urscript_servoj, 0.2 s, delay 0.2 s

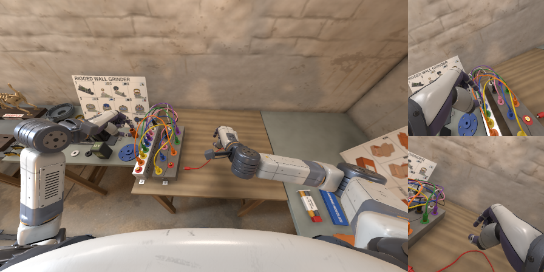R joints 45 41 -76 133 -7 -77 92, 481 -49 180, 40 31 -86, 91 -4 41, 10, tips 15 29 124, 15 65 125, 7 43 74, -10 40 66, -22 39 59. L joints 3 37 18 134 54 -82 22, 466 284 262, 23 -33 -91, -97 4 -26, 10, tips 15 -29 124, 15 -65 125, 7 -44 74, -10 -40 66, -21 -39 59. Torso joints 810. Base. Head 0 52. Camera 126 0 655, 62 0 -78, 0 -100 0
servoj([0.7789, 0.7157, -1.3265, 2.3183, -0.1183, -1.3387, 1.6067]) # right
rq_move(229) # right
set_thumb([0.015, 0.029, 0.124]) # right
set_index([0.015, 0.065, 0.125]) # right
set_middle([0.007, 0.043, 0.074]) # right
set_ring([-0.010, 0.040, 0.066]) # right
set_little([-0.022, 0.039, 0.059]) # right
servoj([0.0575, 0.6372, 0.3163, 2.3470, 0.9403, -1.4365, 0.3881]) # left
rq_move(228) # left
set_thumb([0.015, -0.029, 0.124]) # left
set_index([0.015, -0.065, 0.125]) # left
set_middle([0.007, -0.044, 0.074]) # left
set_ring([-0.010, -0.040, 0.066]) # left
set_little([-0.021, -0.039, 0.059]) # left
set_torso([0.810])
set_base([0.000, 0.000, 0.0000])
set_head([0.0001, 0.9006])

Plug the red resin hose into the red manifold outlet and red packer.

servoj([0.7556, 0.9152, -1.3703, 2.4077, -0.1545, -1.4594, 1.5154]) # right
rq_move(228) # right
set_ring([-0.010, 0.040, 0.067]) # right
set_little([-0.021, 0.039, 0.060]) # right
servoj([0.2639, 0.5527, -0.1876, 2.4415, 0.3067, -1.5062, 0.5260]) # left
rq_move(229) # left
set_middle([0.006, -0.044, 0.074]) # left
set_ring([-0.010, -0.041, 0.065]) # left
set_little([-0.021, -0.040, 0.059]) # left
set_base([0.000, 0.000, -0.0001])
set_head([-0.0021, 0.9005])
